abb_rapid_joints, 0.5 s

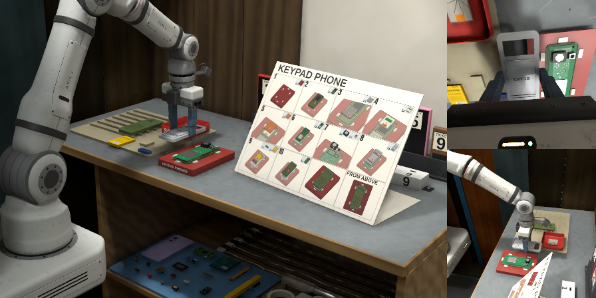R joints -5 22 102 0 56 5, 573 46 70, 0 0 -100, -1 -100 0, 57. Torso joints 345. Camera -701 -1145 665, 72 59 -35, 64 -77 1
MoveAbsJ [-5.0,22.5,101.8,0.2,55.9,5.3], vmax, fine, tool0;
g_MoveTo 57.1;
Set_torso [344.6];

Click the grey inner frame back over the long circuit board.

MoveAbsJ [3.4,19.5,107.6,0.2,53.0,-3.6], vmax, fine, tool0;
g_MoveTo 44.0;
